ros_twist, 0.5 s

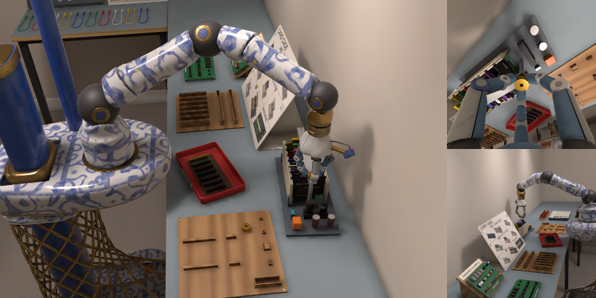R 619 -137 141, -1 0 -100, -94 -34 1, 22, tips 0 -19 145, 16 9 146, -16 9 147. Base. Camera 320 -1063 1003, 5 78 -63, 100 -9 -3

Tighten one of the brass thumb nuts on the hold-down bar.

twist: {linear: {x: 0.001, y: 0.001, z: -0.001}, angular: {x: 0.01, y: 0.00, z: -0.01}}
gripper: {position: 0.031}
thumb: {thumb_x: 0.000, thumb_y: -0.007, thumb_z: 0.001}
index: {index_x: 0.012, index_y: 0.005, index_z: 0.001}
middle: {middle_x: -0.009, middle_y: 0.007, middle_z: 0.000}
cmd_vel: {linear: {x: 0.000, y: 0.000}, angular: {z: 0.000}}
